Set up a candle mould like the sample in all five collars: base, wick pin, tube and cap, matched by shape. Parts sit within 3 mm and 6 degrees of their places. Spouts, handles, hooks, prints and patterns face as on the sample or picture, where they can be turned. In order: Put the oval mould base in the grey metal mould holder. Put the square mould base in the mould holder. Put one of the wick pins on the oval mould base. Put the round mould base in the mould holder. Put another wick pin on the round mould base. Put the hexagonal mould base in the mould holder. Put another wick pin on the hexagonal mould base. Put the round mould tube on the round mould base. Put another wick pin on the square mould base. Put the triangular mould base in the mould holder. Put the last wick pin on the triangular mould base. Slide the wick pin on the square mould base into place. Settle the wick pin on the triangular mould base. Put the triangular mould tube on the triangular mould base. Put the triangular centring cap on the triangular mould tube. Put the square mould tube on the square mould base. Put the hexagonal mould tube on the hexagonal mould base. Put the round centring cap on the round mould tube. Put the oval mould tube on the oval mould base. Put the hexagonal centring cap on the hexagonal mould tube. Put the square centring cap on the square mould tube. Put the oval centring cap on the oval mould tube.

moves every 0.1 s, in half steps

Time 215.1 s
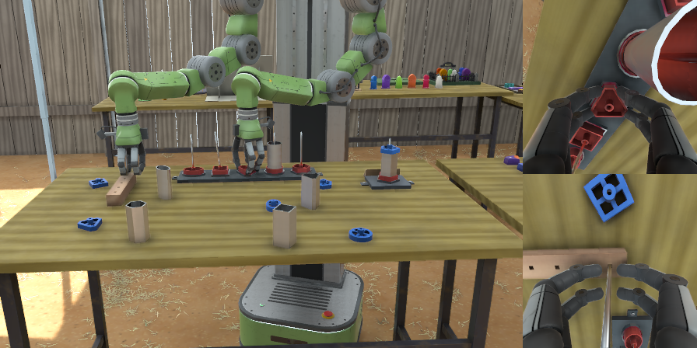C517 R409606598502600499497501600017t519483630i518517631m482517631r482483631e460539656 L493606613499600500550501414017t519515646i518482646m482469646r482529645e562551647

R503500501503500501500t500506500i500495500m500495500r500506499 L503498501t500495498i500508497m500509498r500492498
R503500501504500500500m500495500 Lt500501500i500499500m500499500r500501500
Ri500495500m500495500r500505500 Lt500501500i500499500m500499500r500501500
Rt499503500i500495500m500495500r500505500 L501498502t500502500i500499500m500499500r500501500
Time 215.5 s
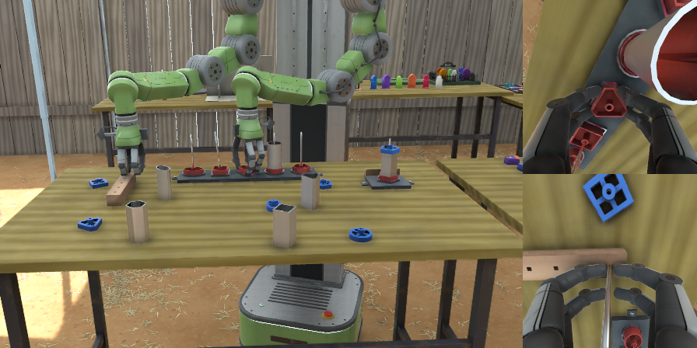C517 R409606599503600501497499600007t519489630i518512631m482512631r482489630e459539655 L493606613499600500550501414021t519517646i518480646m482467646r482531645e562551647

Ri500495500m500495500r500505500 Lt500502500i500498500m500498500r500502500
Rt500503500i500495500m500495500r500505500 Lt500507500i500493500m500495500r500505500
Rt500499500i500499500m500497500r500502500 Lt500518500i500483500m500488500r500513501
Rt500500499i500497498m500498498r500501499 Lt500520500i500480500m500485500r500516501
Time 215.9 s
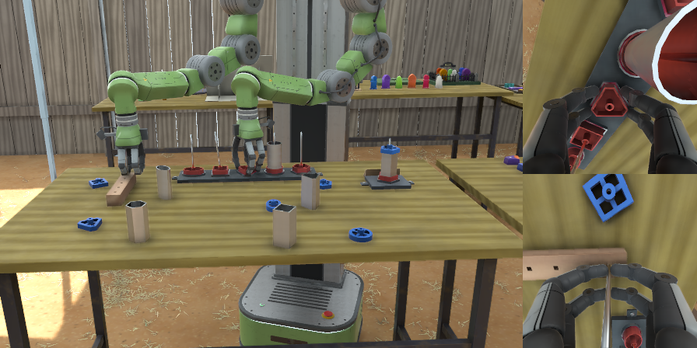C517 R409606599503600501497499600002t518490631i518508631m482507631r482493631e459539655 L492606613499600500550500414035t519525647i518474647m482462646r482536646e562551647

R503490501 Li500486500m500490500r500511501
R503480501t500503499i500496498m500497498r500503498 L503498501m500497500r500503500
R503468501 L504494500m500502500r500498500
R504462503i500497499 L504488498m500504500r500496500
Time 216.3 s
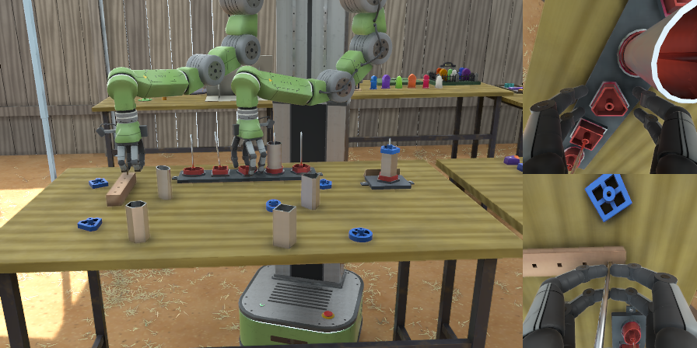C517 R409604598503600501497499600001t518490630i518508631m482507630r482493630e460538656 L492606613499600500550500414063t519540646i518461647m482453646r482546647e562551647

R509454500t500502499 L506476490m500505500r500495500
R516448496500498500500 L510464481500498500500m500505500r500495500
R537444489500496500500 L515454465m500504500
R564446484502494499500 L522454452500496500500
